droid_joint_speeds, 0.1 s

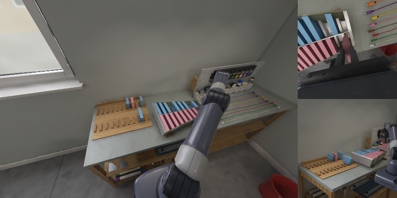R joints 50 66 22 0 92 -50, 485 -505 216, 1 0 -100, 1 -100 0, 18. Torso joints 576. Base. Camera 23 129 760, 73 -20 -65, -26 -97 0

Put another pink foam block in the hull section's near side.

[0.00, 0.17, 0.09, 0.00, -0.26, -0.01, 0.85, 0.000, 0.000, 0.000, 0.00]
